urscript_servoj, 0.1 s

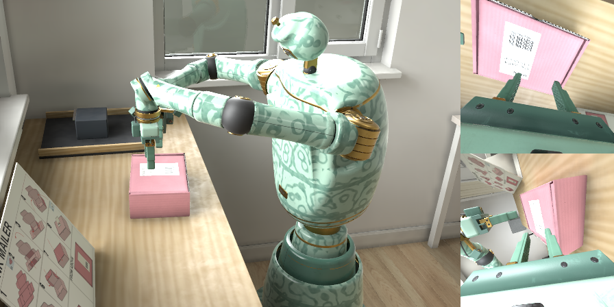R joints 79 72 -74 111 -57 49 10, 502 -195 127, 22 87 -43, -7 -43 -90, 31. L joints 117 -5 -100 56 143 -108 86, 566 -49 143, 0 0 -100, 14 99 0, 63. Torso joints 240. Base. Camera 852 1277 839, -33 -83 -45, -93 35 4
servoj([1.3784, 1.2607, -1.2894, 1.9361, -0.9943, 0.8633, 0.1760]) # right
rq_move(184) # right
servoj([2.0338, -0.0885, -1.7528, 0.9774, 2.4916, -1.8775, 1.5017]) # left
rq_move(108) # left
set_torso([0.240])
set_base([0.000, 0.000, 0.0000])

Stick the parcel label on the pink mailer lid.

servoj([1.4016, 1.3027, -1.2643, 1.9406, -0.9810, 0.9229, 0.1646]) # right
rq_move(161) # right
servoj([2.0712, 0.0644, -1.7466, 1.1336, 2.5038, -1.8916, 1.5195]) # left
rq_move(94) # left
set_base([0.000, 0.000, -0.0001])
